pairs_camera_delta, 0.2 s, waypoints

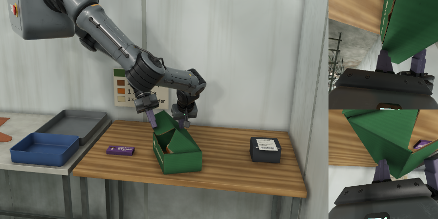R 72 62 1629, -8 58 81, -98 11 -18, 0. L -42 65 1605, 33 91 -23, 94 -31 13, 0. Base. Camera 766, 1 -95 -32

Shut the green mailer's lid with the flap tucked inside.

R: position x=-4 y=+4 z=-1 rotation rx=+0.1 ry=+0.0 rz=+0.0 | L: position x=+15 y=+21 z=+18 rotation rx=-0.3 ry=+0.3 rz=-0.2 | base forward=+0 left=+0 turn_left=+0.0
